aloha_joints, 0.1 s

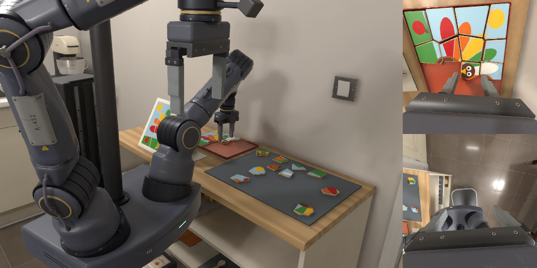R joints -24 11 16 67 -20 115 34, 353 -129 454, 0 0 -100, 0 -100 0, 110. L joints 75 37 -46 75 38 62 32, -44 707 41, 0 0 -100, 39 92 0, 54. Torso joints 535. Base. Camera 644 -570 587, -51 79 -35, 84 55 2
[1.313, 0.643, -0.808, 1.311, 0.661, 1.075, 0.564, 0.49, -0.422, 0.192, 0.287, 1.168, -0.349, 2.002, 0.598, 1.00, 0.535, 0.000, 0.000, 0.000]

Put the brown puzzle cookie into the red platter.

[1.215, 0.592, -0.837, 1.383, 0.624, 1.051, 0.629, 0.51, -0.422, 0.191, 0.287, 1.168, -0.349, 2.002, 0.598, 1.00, 0.535, 0.000, 0.000, 0.000]
